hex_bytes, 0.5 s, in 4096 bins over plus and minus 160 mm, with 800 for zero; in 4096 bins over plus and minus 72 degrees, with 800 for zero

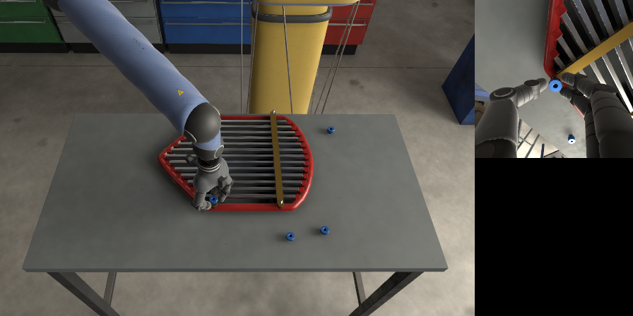R -64 961 544, 0 100 0, 65 0 76, 24, tips 0 -24 176, 15 23 178, -15 23 178. Base. Camera 1881, 1 81 59, 100 -1 0

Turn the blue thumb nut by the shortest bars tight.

7DB8197FC7FB808200D7D800800800800800800800800800800800800
